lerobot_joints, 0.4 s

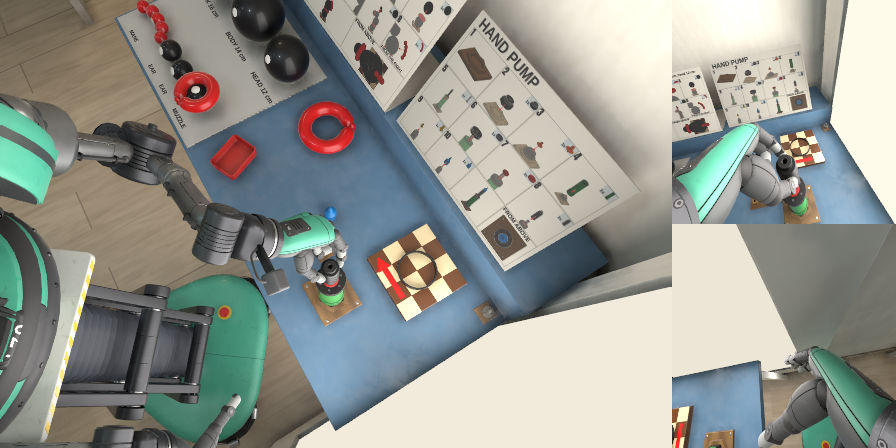R joints -36 -5 -18 139 -23 -72 107, 321 -114 941, 52 55 -65, 21 -82 -53, 96, tips 15 -12 123, 21 106 124, 4 106 125, -13 107 122, -28 104 102. L joints 12 26 -24 131 -2 -97 83, 450 160 1053, 30 -31 -90, -70 -71 0, 15, tips 15 -25 124, 15 -65 126, 6 -45 62, -10 -43 56, -22 -42 51. Torso joints 385. Camera 474 12 1759, -3 30 -95, 100 10 0
{"right_j1.pos": -35.6, "right_j2.pos": -5.3, "right_j3.pos": -17.9, "right_j4.pos": 139.2, "right_j5.pos": -22.9, "right_j6.pos": -72.3, "right_j7.pos": 106.6, "right_grip.pos": 100, "right_thumb_x.pos": 15.0, "right_thumb_y.pos": -12.0, "right_thumb_z.pos": 123.1, "right_index_x.pos": 21.1, "right_index_y.pos": 105.7, "right_index_z.pos": 124.2, "right_middle_x.pos": 4.0, "right_middle_y.pos": 106.3, "right_middle_z.pos": 125.3, "right_ring_x.pos": -12.5, "right_ring_y.pos": 106.7, "right_ring_z.pos": 121.6, "right_little_x.pos": -28.1, "right_little_y.pos": 104.4, "right_little_z.pos": 102.2, "left_j1.pos": 12.0, "left_j2.pos": 25.7, "left_j3.pos": -24.2, "left_j4.pos": 131.1, "left_j5.pos": -1.8, "left_j6.pos": -97.5, "left_j7.pos": 83.4, "left_grip.pos": 15, "left_thumb_x.pos": 15.3, "left_thumb_y.pos": -25.2, "left_thumb_z.pos": 124.3, "left_index_x.pos": 14.9, "left_index_y.pos": -64.7, "left_index_z.pos": 125.6, "left_middle_x.pos": 6.4, "left_middle_y.pos": -44.7, "left_middle_z.pos": 62.3, "left_ring_x.pos": -10.3, "left_ring_y.pos": -43.0, "left_ring_z.pos": 55.6, "left_little_x.pos": -21.9, "left_little_y.pos": -41.8, "left_little_z.pos": 50.8, "t1.pos": 385.3}

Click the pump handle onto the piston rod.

{"right_j1.pos": -35.6, "right_j2.pos": -5.4, "right_j3.pos": -18.0, "right_j4.pos": 139.2, "right_j5.pos": -23.1, "right_j6.pos": -72.3, "right_j7.pos": 106.6, "right_grip.pos": 100, "right_thumb_x.pos": 14.9, "right_thumb_y.pos": -12.0, "right_thumb_z.pos": 123.1, "right_index_x.pos": 21.1, "right_index_y.pos": 105.6, "right_index_z.pos": 124.2, "right_middle_x.pos": 3.9, "right_middle_y.pos": 106.3, "right_middle_z.pos": 125.3, "right_ring_x.pos": -12.6, "right_ring_y.pos": 106.7, "right_ring_z.pos": 121.6, "right_little_x.pos": -28.1, "right_little_y.pos": 104.4, "right_little_z.pos": 102.2, "left_j1.pos": 10.4, "left_j2.pos": 26.6, "left_j3.pos": -23.3, "left_j4.pos": 131.0, "left_j5.pos": -1.1, "left_j6.pos": -95.4, "left_j7.pos": 83.2, "left_grip.pos": 1, "left_thumb_x.pos": 17.2, "left_thumb_y.pos": -45.6, "left_thumb_z.pos": 118.5, "left_index_x.pos": 18.4, "left_index_y.pos": -45.6, "left_index_z.pos": 118.9, "left_middle_x.pos": 6.4, "left_middle_y.pos": -44.7, "left_middle_z.pos": 62.3, "left_ring_x.pos": -10.1, "left_ring_y.pos": -42.5, "left_ring_z.pos": 55.7, "left_little_x.pos": -21.3, "left_little_y.pos": -41.1, "left_little_z.pos": 50.9, "t1.pos": 385.2}
